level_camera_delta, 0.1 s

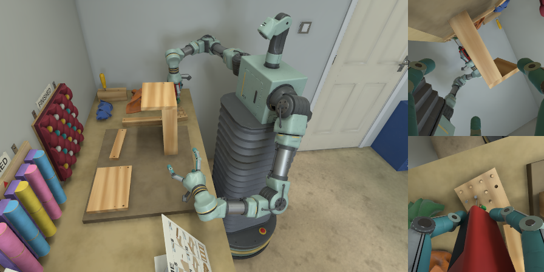R -132 739 1326, 7 100 3, -58 6 -81, 38, tips 0 -23 146, 26 15 146, -24 13 146. L -32 729 712, -37 3 93, -93 -1 -37, 128, tips 0 72 146, 62 -36 147, -62 -37 147. Base. Camera 900, 4 63 78, 100 -6 0

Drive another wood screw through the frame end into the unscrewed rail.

R499499500500500500485t500537476i455474464m543476465 L500500500500500500501i501499500m500500500 B500500500
